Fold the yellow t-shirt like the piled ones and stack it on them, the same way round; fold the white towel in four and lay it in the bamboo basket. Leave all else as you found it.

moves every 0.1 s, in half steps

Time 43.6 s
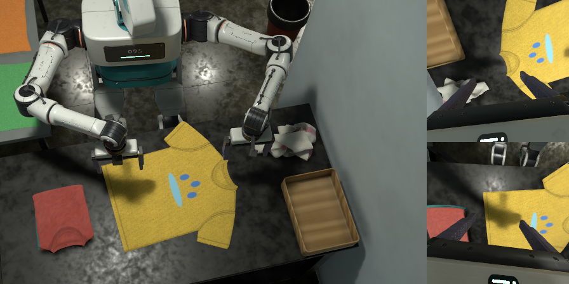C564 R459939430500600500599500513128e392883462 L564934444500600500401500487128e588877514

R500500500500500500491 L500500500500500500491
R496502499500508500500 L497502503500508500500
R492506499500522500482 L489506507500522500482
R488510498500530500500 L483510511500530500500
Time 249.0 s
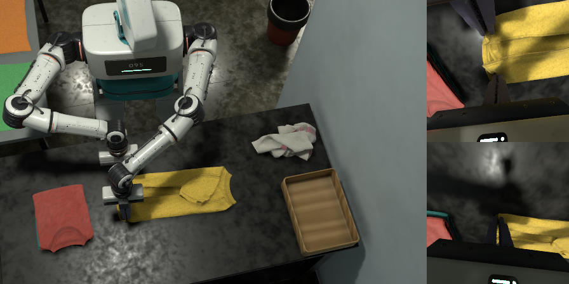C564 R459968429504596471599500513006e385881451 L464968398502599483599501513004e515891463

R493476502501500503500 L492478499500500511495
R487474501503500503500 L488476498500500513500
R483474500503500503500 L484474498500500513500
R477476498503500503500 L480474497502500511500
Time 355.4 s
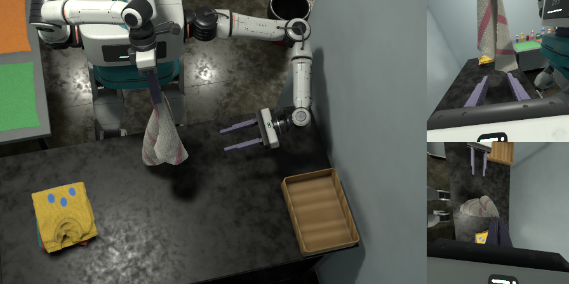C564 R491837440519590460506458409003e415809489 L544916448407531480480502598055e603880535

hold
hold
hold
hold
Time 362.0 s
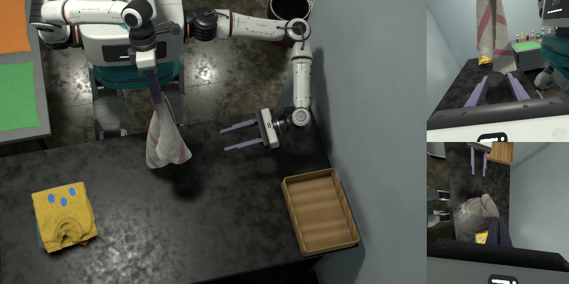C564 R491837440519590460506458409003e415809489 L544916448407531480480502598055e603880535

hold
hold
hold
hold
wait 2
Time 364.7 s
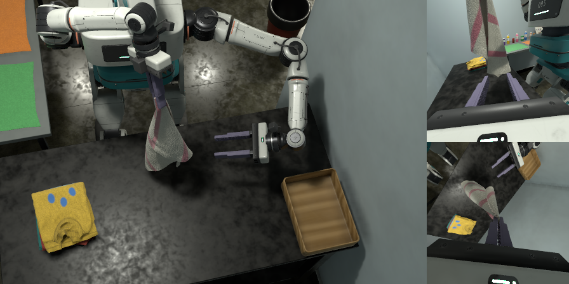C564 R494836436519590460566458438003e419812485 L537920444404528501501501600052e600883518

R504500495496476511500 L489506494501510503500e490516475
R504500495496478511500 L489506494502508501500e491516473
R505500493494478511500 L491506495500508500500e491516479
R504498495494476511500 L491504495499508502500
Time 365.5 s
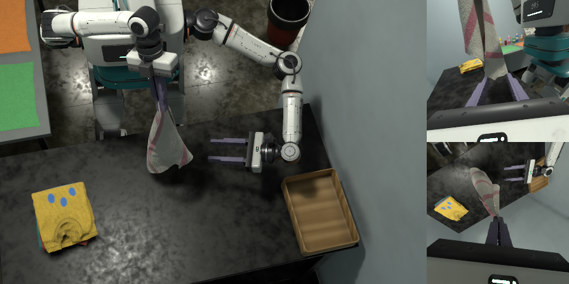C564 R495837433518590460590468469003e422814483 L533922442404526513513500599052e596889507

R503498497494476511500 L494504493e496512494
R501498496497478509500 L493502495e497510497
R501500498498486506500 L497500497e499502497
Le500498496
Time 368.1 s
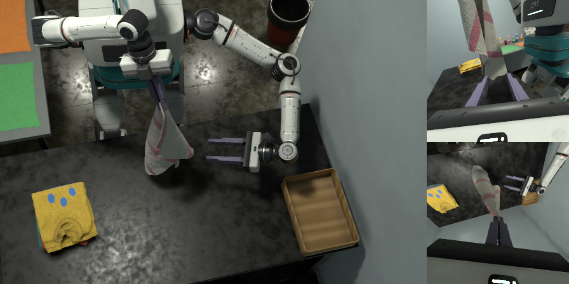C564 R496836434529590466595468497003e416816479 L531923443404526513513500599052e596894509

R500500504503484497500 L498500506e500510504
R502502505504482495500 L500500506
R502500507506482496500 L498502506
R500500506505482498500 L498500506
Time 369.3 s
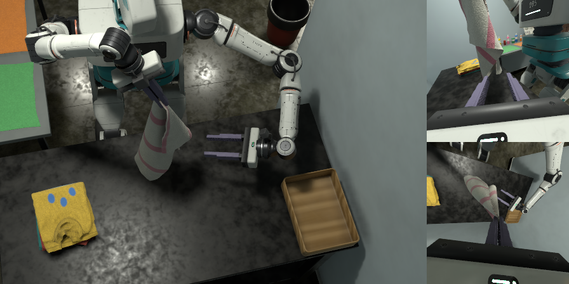C564 R496837438543590491587461529003e413822470 L530923447404526513513500599052e597895513

R502500507506482500500 L500500506
R502500505504484500500 L498500506502500501500
R500502504504486500500 L498500506
R498502506504486500500 L498500506
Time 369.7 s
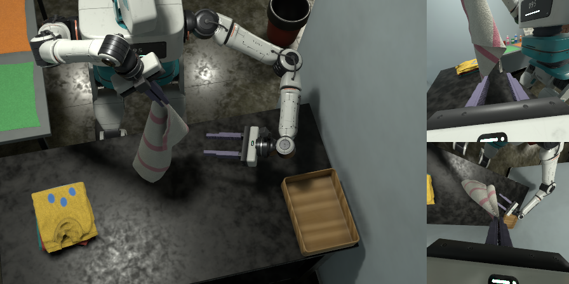C564 R496837439544590500583459538003e416824469 L530923448404526513513500599052e598895514

R500500504504486500500 L498500506
R502500505504486501500
R500500504504488501500 L500500504
R499500504502492501500
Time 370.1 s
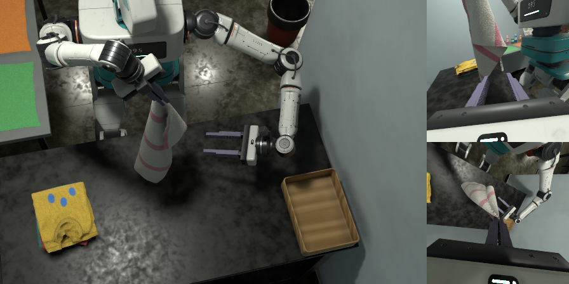C564 R496837440543590508579458545003e420825469 L530924449404526513513500599052e598894515

R499500502502496501500 L499500502
R500500500500498500500
hold
hold
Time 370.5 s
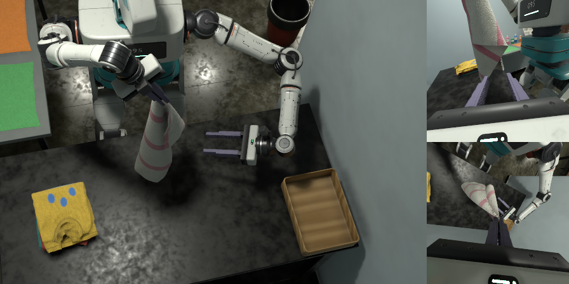C564 R496837440543590509578458546003e421825469 L529923450404526513513500599052e598894515

hold
hold
hold
hold
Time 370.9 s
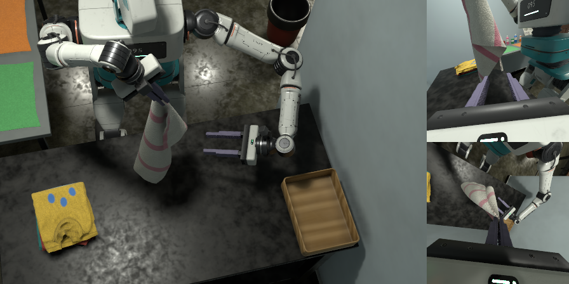C564 R496837440543590509578458546003e421825469 L529924450404526513513500599052e598894515

hold
hold
hold
hold
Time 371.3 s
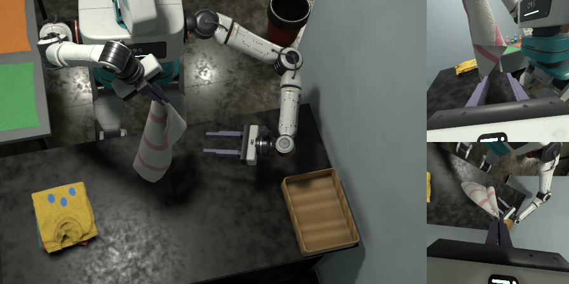C564 R496837440543590509578458546003e421825469 L529924449404526513513500599052e598894515

hold
hold
hold
hold
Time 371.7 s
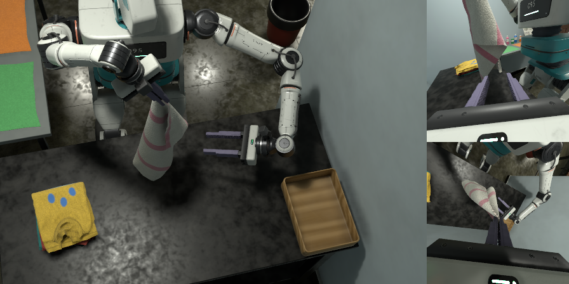C564 R496837440543590509578458546003e421825469 L529924449404526513513500599052e598894515

hold
hold
hold
hold
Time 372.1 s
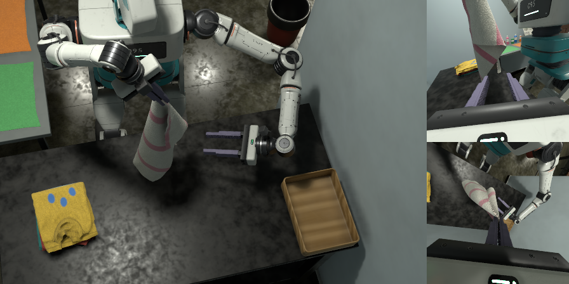C564 R496837440543590509578458546003e421825469 L529923449404526513513500599052e598894515

hold
hold
hold
hold
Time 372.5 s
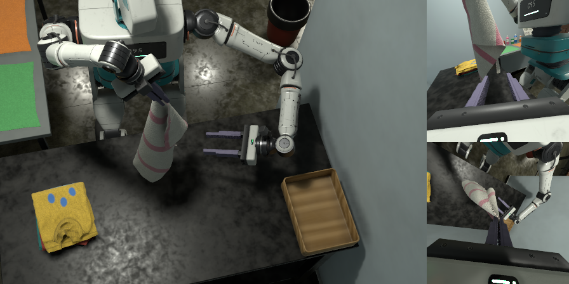C564 R496837440543590509578458546003e421825469 L529923449404526513513500599052e598894515

hold
hold
hold
hold
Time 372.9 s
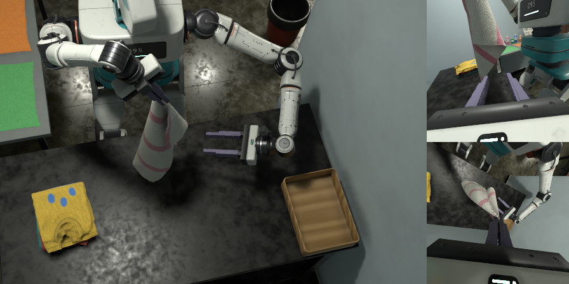C564 R496837440543590509578458546003e421825469 L529923449404526513513500599052e598894515

hold
hold
hold
hold
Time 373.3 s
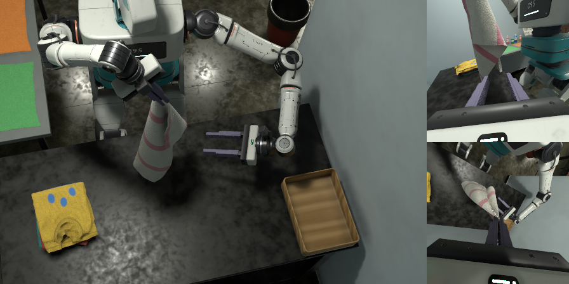C564 R496837440543590509578458546003e421825469 L529924449404526513513500599052e598894515

hold
hold
hold
hold
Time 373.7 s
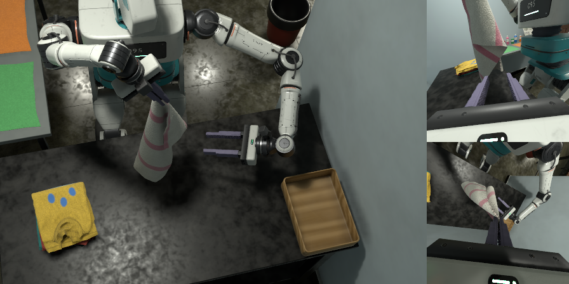C564 R496837440543590509578458546003e421825469 L529924449404526513513500599052e598894515

hold
hold
hold
hold
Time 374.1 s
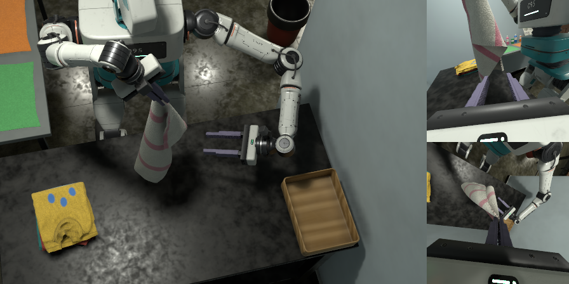C564 R496837440543590509578458546003e421825469 L529924449404526513513500599052e598894515

hold
hold
hold
hold
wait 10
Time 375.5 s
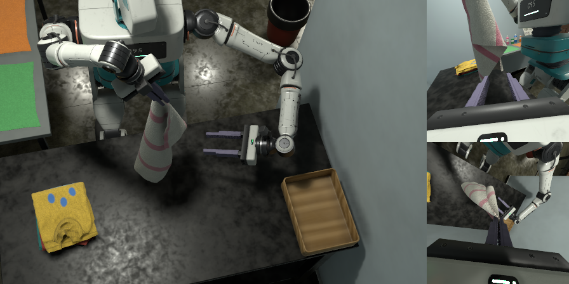C564 R496837440543590509578458546003e421825469 L529924449404526513513500599052e598894515

hold
hold
hold
hold
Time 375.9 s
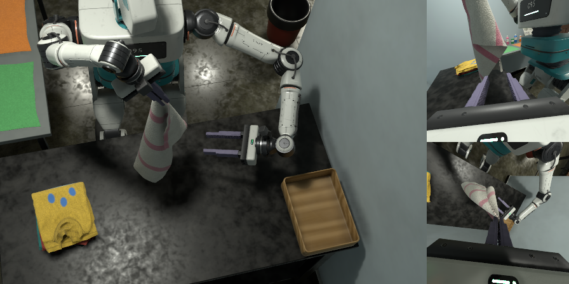C564 R496837440543590509578458546003e421825469 L529924449404526513513500599052e598894515

hold
hold
hold
hold
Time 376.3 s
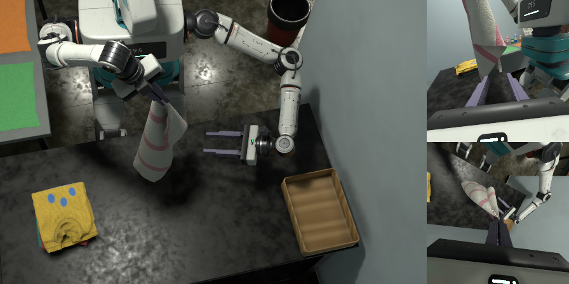C564 R496837440543590509578458546003e421825469 L529924449404526513513500599052e598894515

hold
hold
hold
hold
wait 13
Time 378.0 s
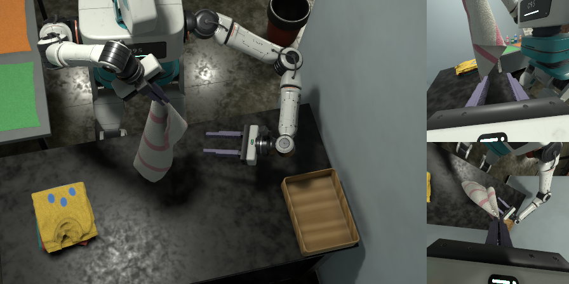C564 R496837440543590509578458546003e421825469 L529924449404526513513500599052e598894515

hold
hold
hold
hold
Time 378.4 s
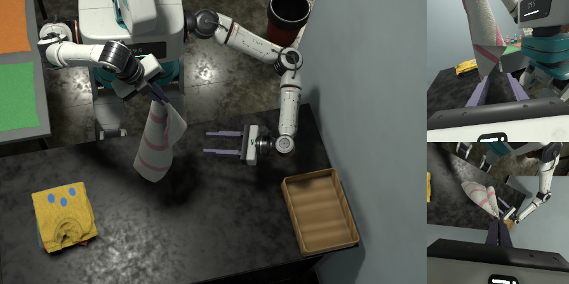C564 R496837440543590509578458546003e421825469 L529924449404526513513500599052e598894515

hold
hold
hold
hold
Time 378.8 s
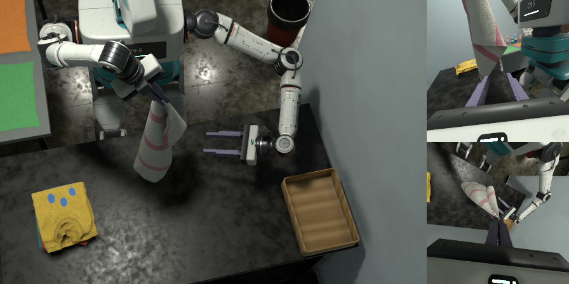C564 R496837440543590509578458546003e421825469 L529924449404526513513500599052e598894515

hold
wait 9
L493504508503498503500
L484508515505496504500
L478510519507494505500
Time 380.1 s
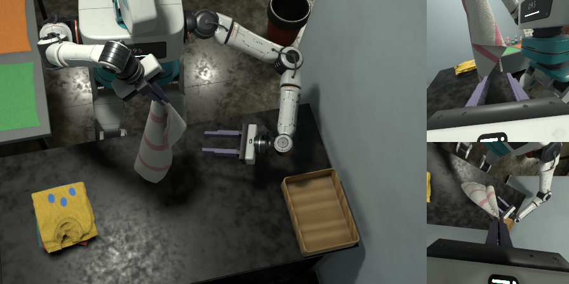C564 R496837440543590509578458546003e421825469 L528924451404524512512498599052e599895517

L475510521507494505500
L469510520508496507500
L466510517508496507500
L463510514507494505500
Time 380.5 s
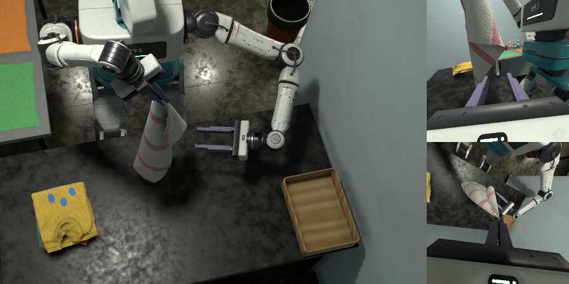C564 R496837440543590509578458546003e421825469 L522926455402519510509493599052e599896521

L461508513507494505500
L462506509507496505500
L466506506507496505500
L469506503505496504500e497516503
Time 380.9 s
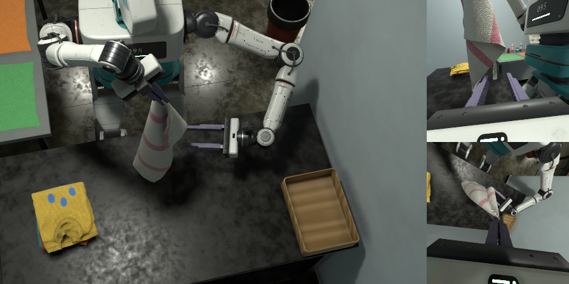C564 R496837440543590509578458546003e421825469 L513928458401515507505487599052e599897522

L471504502e495520502
L469504503e494518498
L467506503e493522497
L465506502e491526497
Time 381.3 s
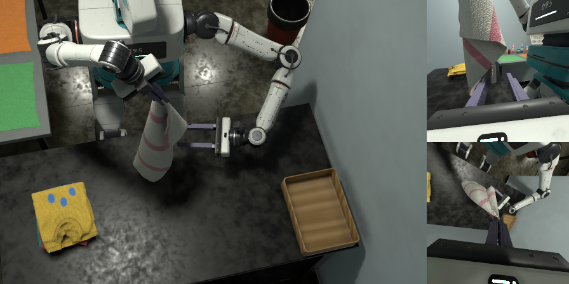C564 R496837440543590509578458546003e421825469 L507929458401514506504486599052e598901522

L465504502e491524497
L470504501
L474504501
L478502501
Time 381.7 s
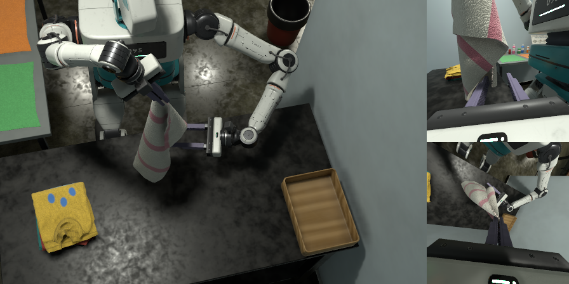C564 R496837440543590509578458546003e421825469 L499930458401514506504487599052e596905521

L485502501
hold
hold
L500500500
